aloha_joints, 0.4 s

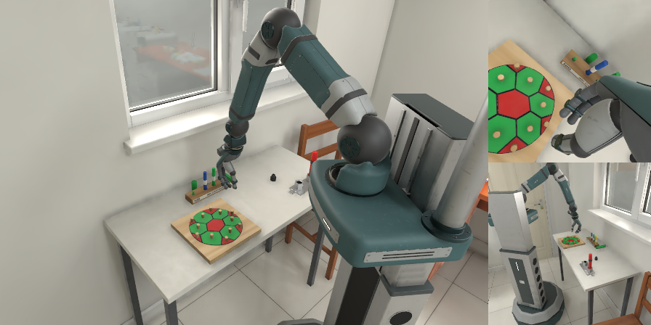R joints 57 50 111 10 0, 317 -363 155, -25 38 -89, 49 -74 -45, 26, tips 15 26 125, 24 67 126, 7 68 125. Torso joints 791. Base. Camera 418 620 859, -13 -84 -52, -99 12 4
[0.988, 0.870, 1.931, 0.166, 0.001, 0.27, 0.015, 0.026, 0.125, 0.024, 0.067, 0.126, 0.007, 0.068, 0.125, 0.791, 0.000, 0.000, 0.000]

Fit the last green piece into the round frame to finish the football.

[0.992, 0.873, 1.927, 0.170, -0.004, 0.27, 0.015, 0.027, 0.125, 0.024, 0.068, 0.126, 0.007, 0.068, 0.125, 0.791, 0.000, 0.000, 0.000]
